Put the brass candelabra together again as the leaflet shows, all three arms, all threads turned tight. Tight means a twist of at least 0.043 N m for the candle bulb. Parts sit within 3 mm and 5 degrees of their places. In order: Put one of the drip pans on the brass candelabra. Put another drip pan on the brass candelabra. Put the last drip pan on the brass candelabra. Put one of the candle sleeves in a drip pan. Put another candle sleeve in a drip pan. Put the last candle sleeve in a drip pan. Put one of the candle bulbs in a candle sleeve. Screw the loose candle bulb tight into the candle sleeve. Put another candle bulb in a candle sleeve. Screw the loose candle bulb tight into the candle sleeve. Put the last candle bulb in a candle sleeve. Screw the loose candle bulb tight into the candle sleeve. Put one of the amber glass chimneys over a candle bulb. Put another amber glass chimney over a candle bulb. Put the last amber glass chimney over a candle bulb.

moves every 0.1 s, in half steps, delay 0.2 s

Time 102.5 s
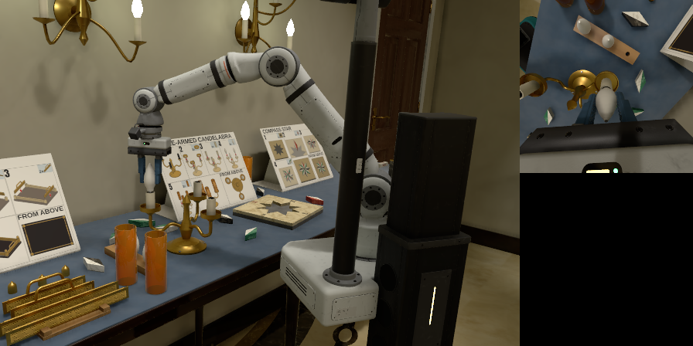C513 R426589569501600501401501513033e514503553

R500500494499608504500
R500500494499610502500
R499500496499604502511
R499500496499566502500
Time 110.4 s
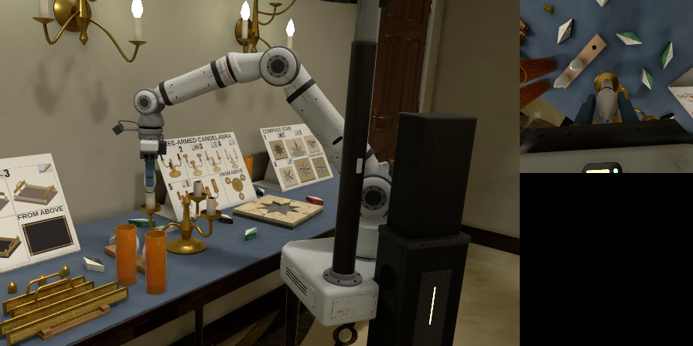C513 R426590568500600500484500599042e514503553

R500500500500456500500
R500500500500416500500
R500498500500396500500
R500498500500392500500
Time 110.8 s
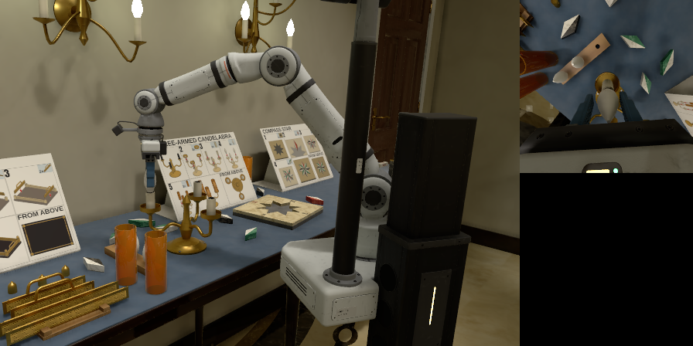C513 R426590568500600500464500593044e514503553

R500500500502392501500
R500500500503392499500
R500500500503392499500
R500500500500392500500
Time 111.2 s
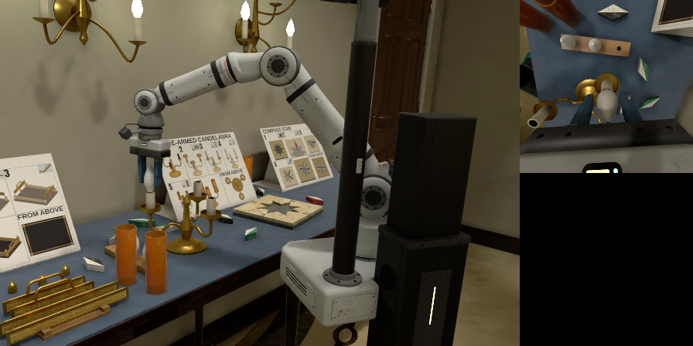C513 R426590568500600500409500540044e514503553

R502500501500392500500
R500498500500392500500
R500500500503392499500
R500500500503392499500
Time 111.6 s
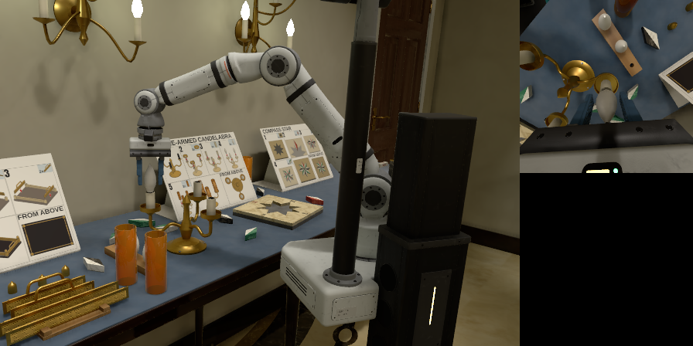C513 R427590568500600500407500463044e514503553

R500500500500392500500
R500500500500392500500
R500500500500392500500
R501498498503392499500
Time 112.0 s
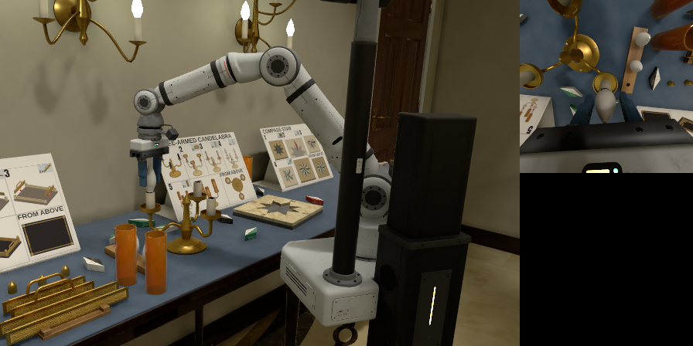C513 R426590568500600500461500408044e514503553

R500498500502392501500
R500500500500392500500
R502500501500392500500
R500500500502392501500
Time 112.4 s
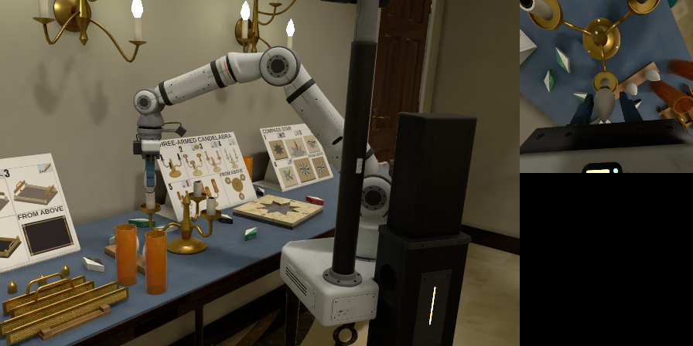C513 R426590568500600500538500408044e514503552

R500500500502392501500
R500500500503398499500
R500500500501436498500
R500498500500476500500
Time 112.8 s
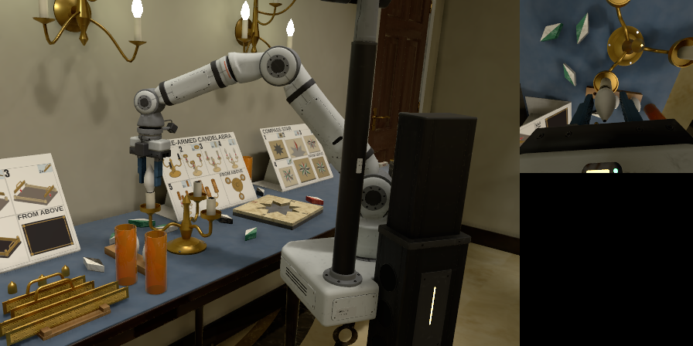C513 R426590568500600500593500462044e514503553

hold
R500500500500500500488
hold
hold
